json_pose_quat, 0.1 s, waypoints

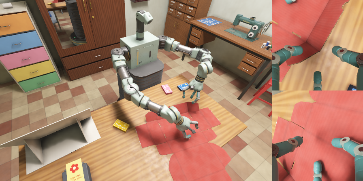R 727 -55 30, 32 57 -75, -33 -68 -66, 64, tips 0 -41 146, 32 22 146, -35 20 146. L 560 87 93, 8 -33 -94, -72 -68 17, 66, tips 0 41 146, 36 -21 146, -36 -21 147. Base. Camera 942 -610 876, -59 37 -71, 53 85 1
{"right": {"position": [0.727, -0.055, 0.030], "rotation": [0.337, -0.911, 0.218, -0.093], "gripper": 0.064, "thumb": [0.000, -0.041, 0.146], "index": [0.032, 0.022, 0.146], "middle": [-0.035, 0.020, 0.146]}, "left": {"position": [0.560, 0.087, 0.093], "rotation": [0.137, 0.910, -0.377, 0.103], "gripper": 0.066, "thumb": [0.000, 0.041, 0.146], "index": [0.036, -0.021, 0.146], "middle": [-0.036, -0.021, 0.147]}, "base": [0.000, 0.000, 0.000]}

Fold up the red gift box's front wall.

{"right": {"position": [0.722, -0.054, 0.009], "rotation": [0.333, -0.913, 0.221, -0.082], "gripper": 0.095, "thumb": [0.000, -0.041, 0.147], "index": [0.031, 0.038, 0.146], "middle": [-0.062, 0.045, 0.145]}, "left": {"position": [0.579, 0.101, 0.072], "rotation": [0.150, 0.908, -0.371, 0.120], "gripper": 0.067, "middle": [-0.036, -0.020, 0.147]}}
